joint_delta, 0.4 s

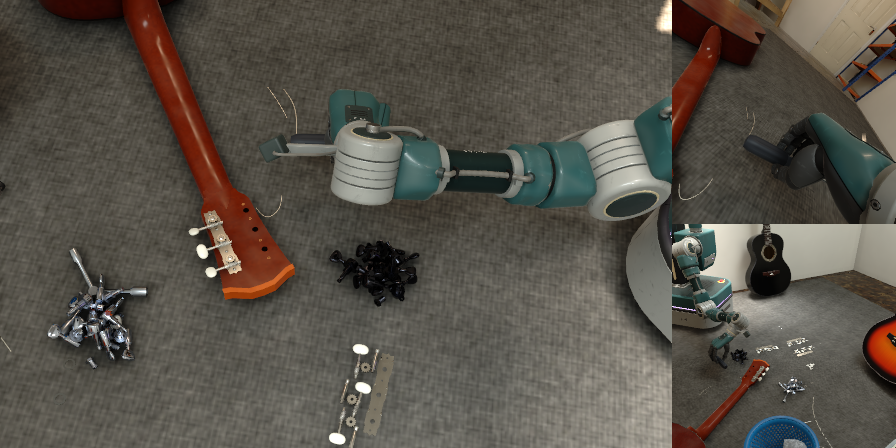R joints 21 12 27 80 -50 -105 88, 400 -522 94, -9 -18 -98, -63 -75 20, 20, tips 15 28 124, 21 63 126, 4 63 125, -13 64 121, -28 59 109. Torso joints 9. Camera 823 -87 1004, -34 -33 -88, -80 60 8

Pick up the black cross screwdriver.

R474522473443558447636485t500520494i500488496m500495498r500498499l500501500
